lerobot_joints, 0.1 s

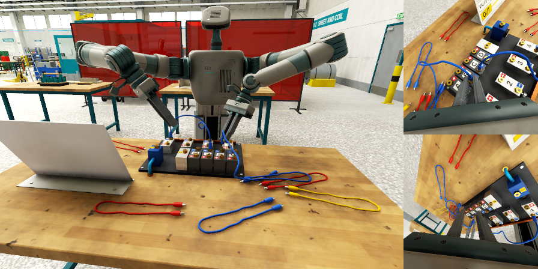R joints 110 57 -108 100 -52 65 99, 596 -241 1097, 0 57 -82, -91 -34 -24, 34. L joints 107 26 -116 130 -120 44 -122, 506 -30 988, 26 -46 -85, -87 -50 0, 13. Torso joints 731. Base. Camera 1325 -202 1327, -93 9 -36, 9 100 0
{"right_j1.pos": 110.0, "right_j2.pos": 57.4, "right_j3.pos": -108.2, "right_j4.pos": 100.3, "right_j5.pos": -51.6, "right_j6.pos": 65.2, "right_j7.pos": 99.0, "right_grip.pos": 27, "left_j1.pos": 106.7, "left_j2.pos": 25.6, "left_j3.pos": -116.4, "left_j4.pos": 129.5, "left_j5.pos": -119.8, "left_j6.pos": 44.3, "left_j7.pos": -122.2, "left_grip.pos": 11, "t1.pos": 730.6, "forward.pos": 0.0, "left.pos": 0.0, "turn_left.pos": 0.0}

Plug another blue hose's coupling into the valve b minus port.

{"right_j1.pos": 110.0, "right_j2.pos": 57.4, "right_j3.pos": -108.2, "right_j4.pos": 100.3, "right_j5.pos": -51.6, "right_j6.pos": 65.2, "right_j7.pos": 99.1, "right_grip.pos": 27, "left_j1.pos": 106.5, "left_j2.pos": 25.6, "left_j3.pos": -116.5, "left_j4.pos": 129.6, "left_j5.pos": -120.3, "left_j6.pos": 44.4, "left_j7.pos": -122.0, "left_grip.pos": 0, "t1.pos": 730.6, "forward.pos": 0.0, "left.pos": 0.0, "turn_left.pos": 0.0}
